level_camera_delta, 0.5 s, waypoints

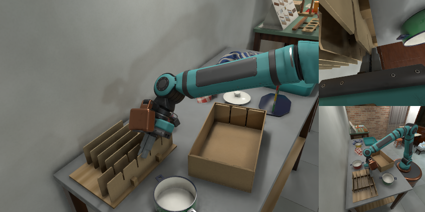R -93 567 609, -44 70 -56, 79 0 -61, 2. Camera 650, -4 54 84, 100 7 0

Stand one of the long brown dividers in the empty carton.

R500463500500500500498
